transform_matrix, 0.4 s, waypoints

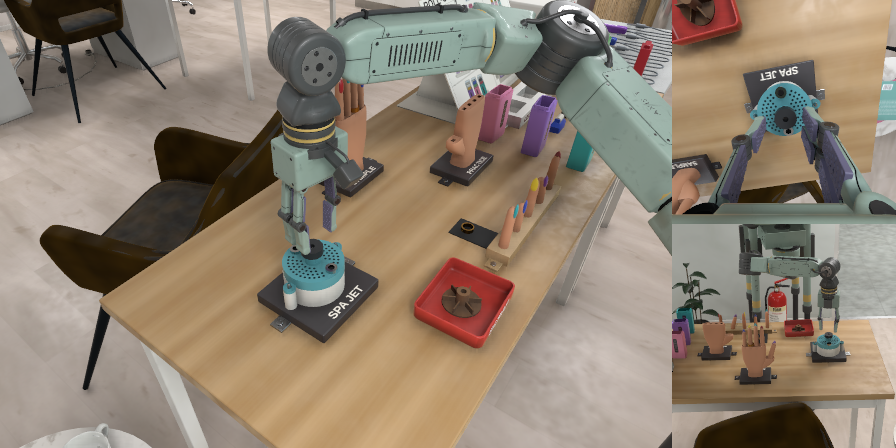R 732 55 137, 2 1 -100, 39 92 1, 46. Base. Camera 462 513 579, 35 -69 -64, -90 -44 -3
matrix: -0.920 0.391 0.019 0.732 0.391 0.920 0.008 0.055 -0.014 0.014 -1.000 0.137; gripper: 0.046
base: 0.000 0.000 0.000

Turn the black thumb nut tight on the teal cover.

matrix: -0.897 0.375 0.235 0.689 0.393 0.919 0.031 0.051 -0.204 0.120 -0.971 0.188; gripper: 0.075
